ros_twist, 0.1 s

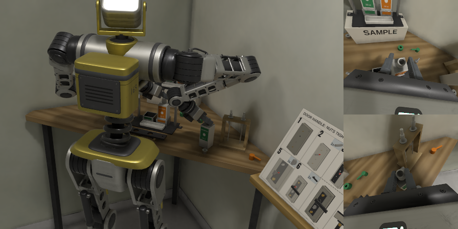R 340 -249 122, 52 -56 -64, -73 -68 0, 22. L 453 -9 150, 74 -36 -57, -43 -90 1, 38. Base. Camera -1036 -500 848, 85 26 -45, 31 -95 5

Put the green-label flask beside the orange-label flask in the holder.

right_twist: {linear: {x: 0.007, y: 0.007, z: 0.060}, angular: {x: 0.00, y: 0.00, z: 0.00}}
right_gripper: {position: 0.016}
left_twist: {linear: {x: 0.007, y: 0.174, z: 0.098}, angular: {x: 0.05, y: 0.07, z: 0.54}}
left_gripper: {position: 0.060}
cmd_vel: {linear: {x: 0.000, y: 0.000}, angular: {z: 0.00}}
